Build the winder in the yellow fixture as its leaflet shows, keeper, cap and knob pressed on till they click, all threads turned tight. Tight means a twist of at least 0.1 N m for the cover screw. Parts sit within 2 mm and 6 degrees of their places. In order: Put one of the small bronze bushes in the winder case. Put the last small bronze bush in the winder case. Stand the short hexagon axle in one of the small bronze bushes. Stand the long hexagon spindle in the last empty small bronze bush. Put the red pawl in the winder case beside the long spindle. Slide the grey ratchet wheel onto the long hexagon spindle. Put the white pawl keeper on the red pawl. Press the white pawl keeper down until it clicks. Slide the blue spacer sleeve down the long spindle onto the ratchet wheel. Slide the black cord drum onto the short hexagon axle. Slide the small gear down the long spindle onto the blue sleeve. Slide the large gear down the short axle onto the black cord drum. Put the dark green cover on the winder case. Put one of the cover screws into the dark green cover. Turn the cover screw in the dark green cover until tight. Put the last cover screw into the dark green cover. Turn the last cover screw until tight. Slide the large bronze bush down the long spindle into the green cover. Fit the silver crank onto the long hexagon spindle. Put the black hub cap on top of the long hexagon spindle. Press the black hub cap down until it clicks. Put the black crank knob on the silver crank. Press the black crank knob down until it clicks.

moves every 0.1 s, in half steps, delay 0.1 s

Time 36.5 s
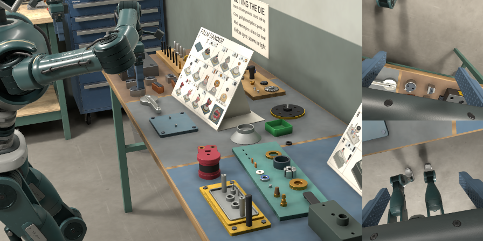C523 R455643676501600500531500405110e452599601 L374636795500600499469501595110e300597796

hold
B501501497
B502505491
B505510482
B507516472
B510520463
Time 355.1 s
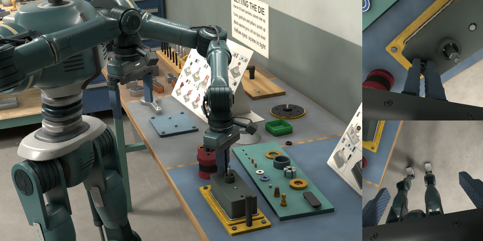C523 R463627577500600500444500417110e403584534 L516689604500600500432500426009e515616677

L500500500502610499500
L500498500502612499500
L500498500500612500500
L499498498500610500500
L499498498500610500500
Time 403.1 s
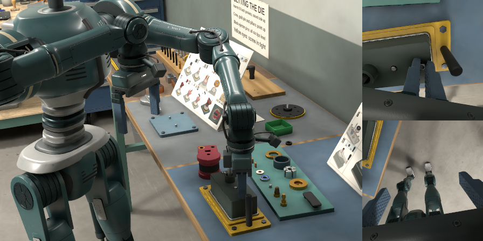C523 R468627556500600500444500417110e408584513 L526690572500600500482500402009e515610643

L501500502500612500500
L501500502500610500500
L501500502500612500500
L501500502502612499500
L501500502500610500500
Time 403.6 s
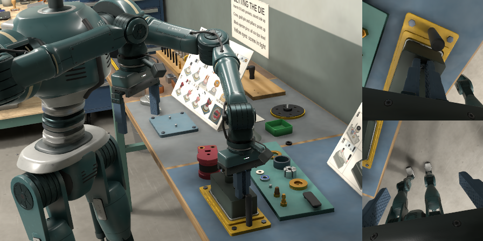C523 R468627556500600500444500417110e408584513 L526690572500600500406500466009e515611643

L501500502500610500500
L501500502502612499500
L502500503502612499500
L504500502500612500500
L504500502500612500500
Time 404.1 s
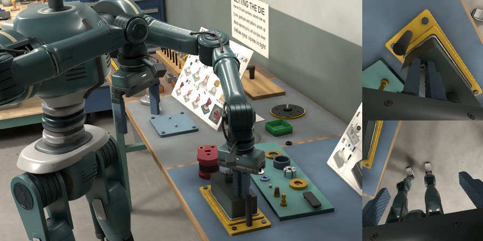C523 R468627556500600500444500417110e408584513 L526690572500600500431500572009e515611643

L503500501500612500500
L503500501502610499500
L503500501500610500500e500494500
L503500501500612500500
L503500501502612499500
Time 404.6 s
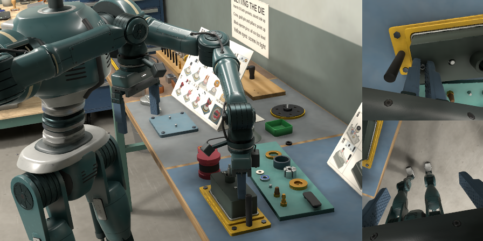C523 R468627556500600500444500417110e408584513 L526690572500600500518500598009e515611643

L503500501500610500500
L503500501500604500500
L503500501502564499500
L503500501500524500500
hold
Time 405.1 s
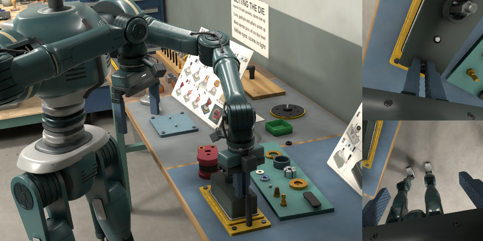C523 R468627556500600500444500417110e408584513 L526690572500600500588500547009e515612643

hold
L503500501500498500510
hold
hold
hold
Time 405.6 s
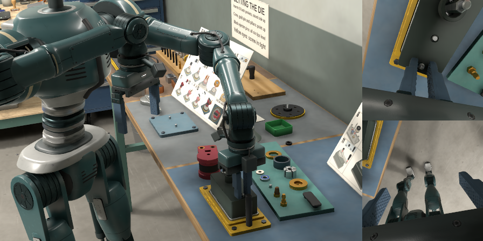C523 R468627556500600500444500417110e408584513 L526690573500600500589500545019e516612644

L499500498500492500500
L499500498500454500500
L499500498500412500500
L500500500500392500500
L500500500500390500500
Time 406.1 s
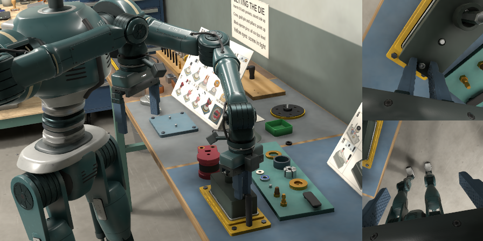C523 R468627556500600500444500417110e408584513 L526690572500600500569500573019e515612643

L500500500500390500500
L500500500500388500500
L500500500500388500500
L500500500500390500500e500490496
L500500500500390500500
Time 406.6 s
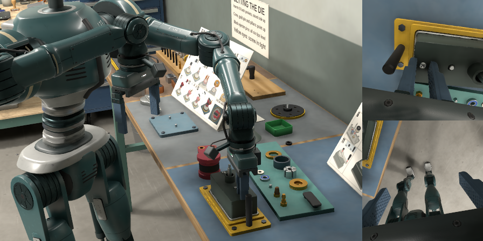C523 R468627556500600500444500417110e408584513 L526690572500600500461500592019e515611643

L500500500500388500500
L500500500500388500500
L500500500499390498500
L500500500499388498500
L500500500500388500500
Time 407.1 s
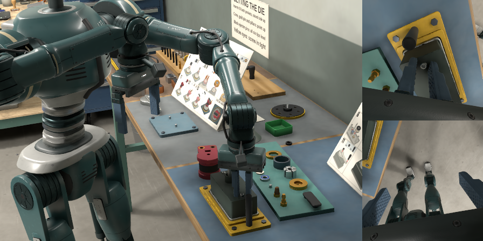C523 R468627556500600500444500417110e408584513 L526690572500600500401500513019e515610643

L500500500500388500500
L500500500500388500500
L500500500500390500500
L500500500500390500500
L500500500500390500500
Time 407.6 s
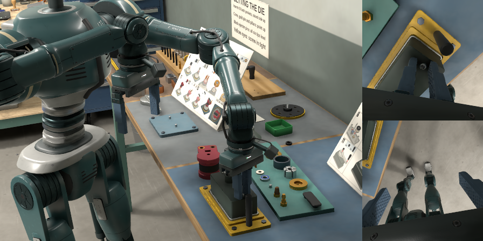C523 R468627556500600500444500417110e408584513 L526690572500600500439500421019e515610643

L500500500500388500500
L500500500500388500500
L500500500500390500500
L500500500500390500500
L500500500500388500500e499490494
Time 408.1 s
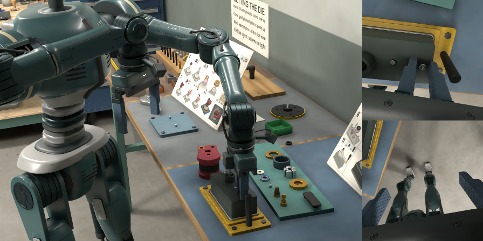C523 R468627556500600500444500417110e408584513 L526690573500600500528500404019e515609643

L499498498500388500500
L500500500500396500500
L500500500500436500500
L500500500500478500500
hold
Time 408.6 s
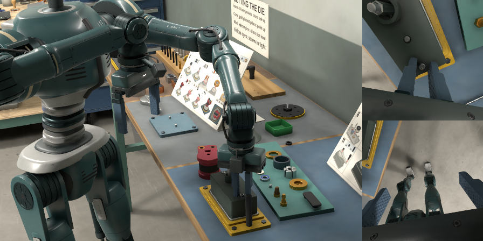C523 R468627556500600500444500417110e408584513 L526690572500600500593500464019e515608642

L500500500500500500481
hold
hold
hold
L502500499500508500500
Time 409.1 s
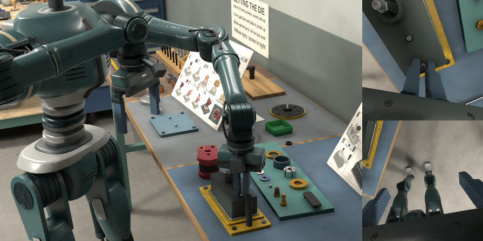C523 R468627556500600500444500417110e408584513 L526690572500600500593500464009e515608642

L502500499500546500500
L502500499500588500500
L502500499500608500500
L500500500500612500500
L500500500500612500500
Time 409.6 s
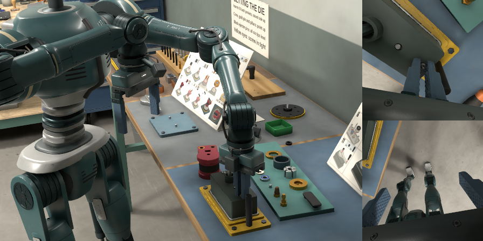C523 R468627556500600500444500417110e408584513 L526690572500600500561500421009e515609642

L500500500500612500500
L501500502500612500500
L501500502500610500500
L501500502500610500500
L501500502500610500500
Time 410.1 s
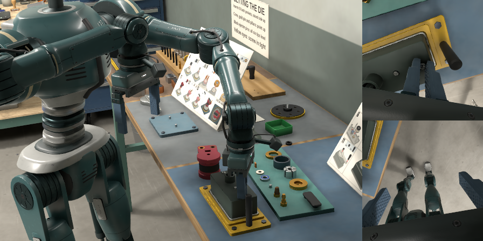C523 R468627556500600500444500417110e408584513 L526690572500600500452500412009e515610643

L501500502500612500500
L501500502500612500500
L501500502500612500500
L501500502502612499500
L501500502502612499500
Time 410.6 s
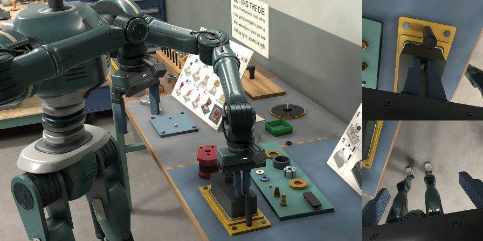C523 R468627556500600500444500417110e408584513 L526690572500600500401500487009e515611643

L501500502500610500500
L503500501500610500500
L503500501502612499500
L503500501500612500500
L503500501500612500500
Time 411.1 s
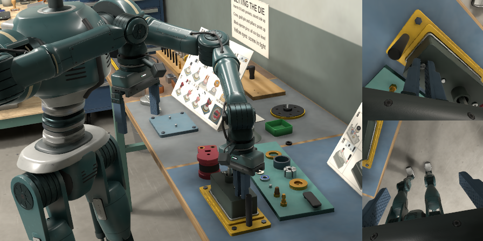C523 R468627556500600500444500417110e408584513 L526690572500600500439500579009e515611643

L503500501500610500500
L503500501500610500500
L503500501500612500500
L503500501500612500500
L503500501500612500500
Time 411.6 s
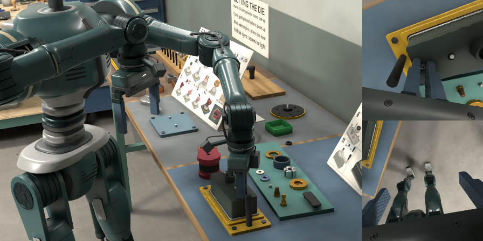C523 R468627556500600500444500417110e408584513 L526690572500600500538500593009e515612643

L503500501500602500500e499492498
L503500501500564500500
L503500501500524500500
hold
hold
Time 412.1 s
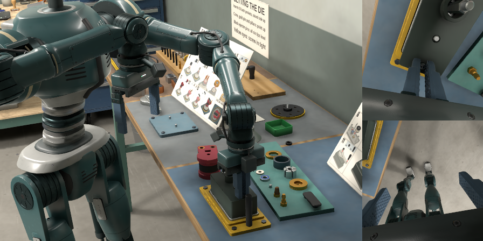C523 R468627556500600500444500417110e408584513 L526690572500600500589500546009e515611643

L503500501500498500510
hold
hold
hold
L499500498500492500500
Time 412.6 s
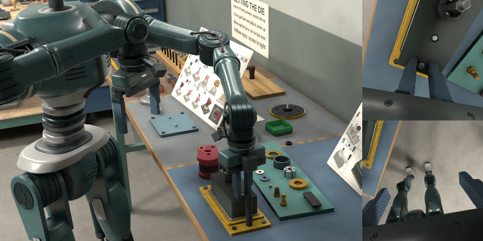C523 R469627556500600500444500417110e408584513 L526690573500600500589500546019e515611643

L499500498500454500500
L500500500500412500500
L498500501500392500500
L500500500500390500500
L500500500500390500500
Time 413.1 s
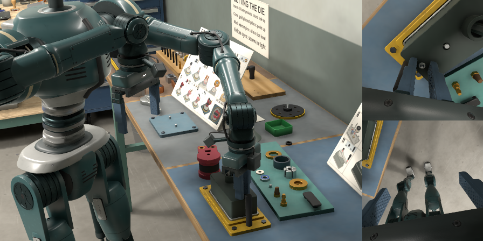C523 R468627556500600500444500417110e408584513 L526690572500600500552500585019e515611643

L500500500500388500500
L500500500500388500500
L500500500500390500500
L500500500500388500500
L500500500500390500500
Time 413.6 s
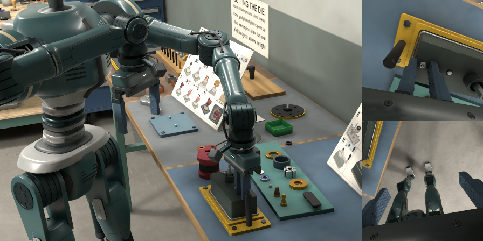C523 R468627556500600500444500417110e408584513 L526690572500600500452500588019e515611643

L500500500500388500500
L500500500500388500500
L500500500500388500500
L500500500502390499500e498488497
L500500500502390499500
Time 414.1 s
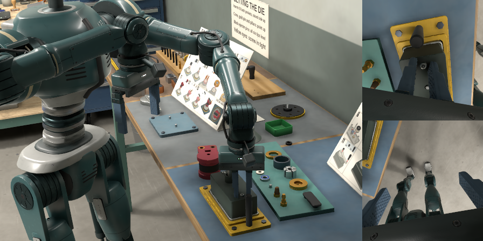C523 R468627556500600500444500417110e408584513 L526690572500600500400500492019e515610643

L500500500499388498500
L500500500499390498500
L500500500500390500500
L499500498500390500500
L499500498500388500500
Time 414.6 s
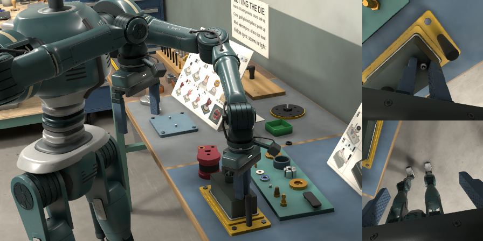C523 R468627556500600500444500417110e408584513 L526690573500600500447500415019e515609643

L500500500500388500500
L500500500500390500500
L500500500499390498500
L500500500499390498500
L500500500500388500500
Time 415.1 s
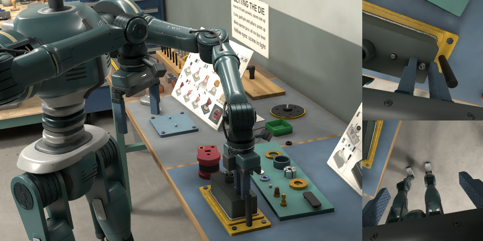C523 R468627556500600500444500417110e408584513 L526690572500600500548500412019e515609642

L500500500500396500500
L500500500500434500500
hold
hold
L500500500500500500481
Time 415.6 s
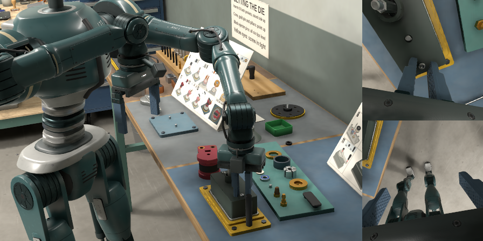C523 R468627556500600500444500417110e408584513 L526690572500600500593500464019e515608642

hold
hold
hold
L502500499500508500500
L502500499500546500500
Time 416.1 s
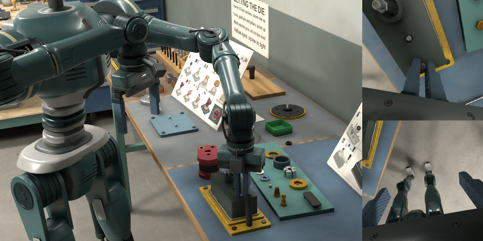C523 R468627556500600500444500417110e408584513 L526690572500600500593500464009e515608642

L502500499500584500500
L502500499500602500500
L500500500500608500500
L500500500500608500500
L500500500500608500500
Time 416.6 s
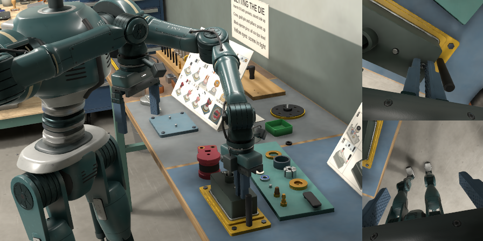C523 R468627556500600500444500417110e408584513 L526690572500600500546500411009e515609643

L500500500500606500500
L501500502500606500500
L501500502500608500500
L501500502500608500500
L501500502500608500500
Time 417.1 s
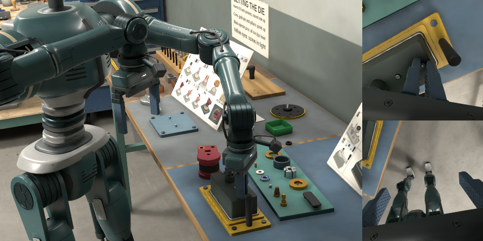C523 R468627556500600500444500417110e408584513 L526690572500600500449500414009e515610643

L501500502500606500500
L501500502500606500500e499494498
L501500502502606499500
L501500502500606500500
L501500502500608500500
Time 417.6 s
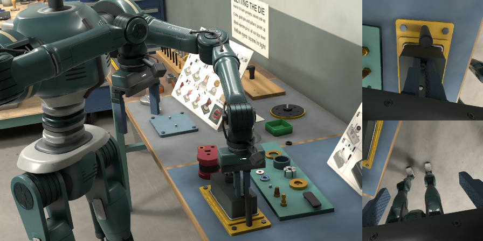C523 R468627556500600500444500417110e408584513 L526690572500600500400500497009e515610643

L503500501502608499500
L503500501502608499500
L503500501500606500500
L503500501500600500500
L503500501500564500500
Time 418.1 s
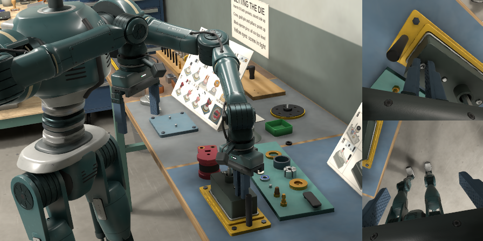C523 R468627556500600500444500417110e408584513 L526690572500600500444500583009e515611643

hold
hold
hold
L500500500500546500500
L500500500500590500500
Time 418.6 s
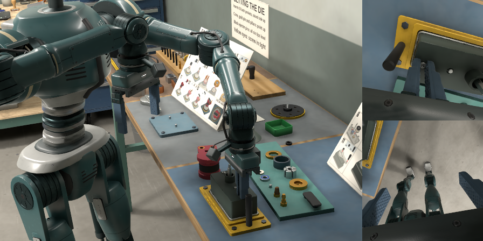C523 R468627556500600500444500417110e408584513 L526690572500600500469500595009e515611643

L500500500500604500500
L498500501500600500500
L498500501502564499500
hold
L501500502500504500500
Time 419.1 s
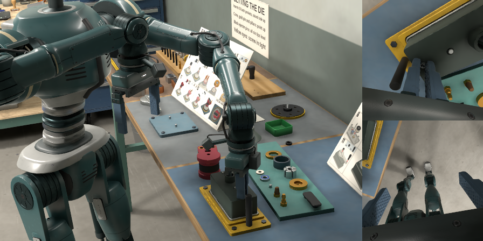C523 R468627556500600500444500417110e408584513 L526690572500600500546500589009e515612643

hold
hold
L501500502500500500510
hold
hold
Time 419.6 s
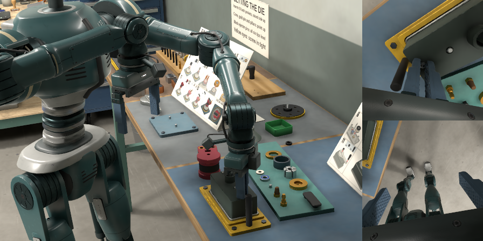C523 R468627556500600500444500417110e408584513 L526690572500600500547500588010e515612643

hold
L499500498500492500500
L499500498500452500500
L500500500500412500500
L500500500500392500500
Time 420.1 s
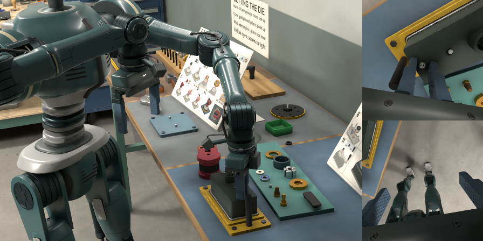C523 R468627556500600500444500417110e408584513 L526690572500600500525500597019e515612643

L500500500500388500500
L500500500500390500500e500492496
L500500500500398500500
L500500500500436500500
L500500500500476500500
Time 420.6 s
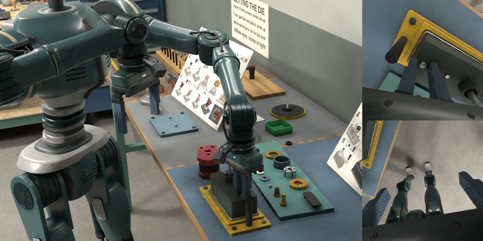C523 R468627556500600500444500417110e408584513 L526690572500600500438500579019e515611643

hold
L500500500500500500481
hold
hold
hold
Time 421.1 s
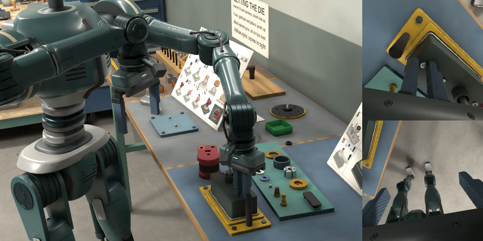C523 R468627556500600500444500417110e408584513 L526690573500600501430499572010e515611643

hold
hold
L500500500500546500500
L500500500500590500500
L500500500500606500500
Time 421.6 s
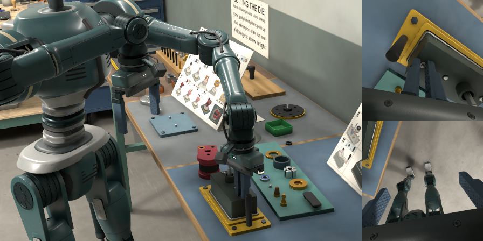C523 R468627556500600500444500417110e408584513 L526690572500600500457500590010e515611643

L500500500500600500500
L500500500500562500500
L500500500500522500500
hold
hold
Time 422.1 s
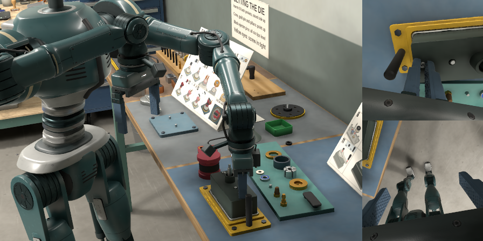C523 R468627556500600500444500417110e408584513 L526690572500600500503500600009e515611643

L500500500500502500510
hold
hold
hold
L502490503500496500500
L504470507501492502500
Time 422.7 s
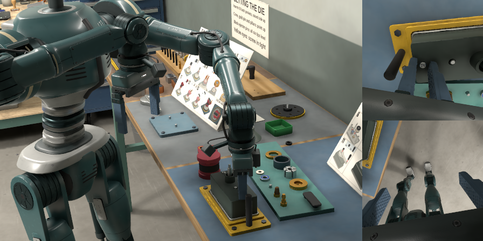C523 R468627556500600500444500417110e408584513 L526690572500600500504500600019e515611643

L513456523499484503500
L526456545499472505500
L535464565500466507519
L536474571500464507500
L533484571499462505500
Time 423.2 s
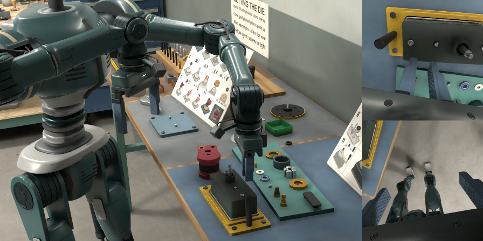C523 R468627556500600500444500417110e408584513 L531680582497600499484500599020e521605654

L533488569499462505500
L530490568499464505500
L530494568499464505500
L529496566497464506500
L528496565497464506500e503492565
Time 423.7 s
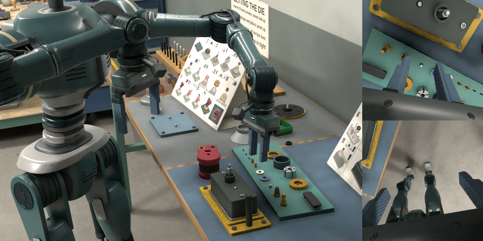C523 R468627556500600500444500417110e408584513 L541677603492600495448500585038e526603678

L525498564496462505500e500490564
L525498564496462505500
L527500563496464505500
L528500560496464505500
L527500559495464503500
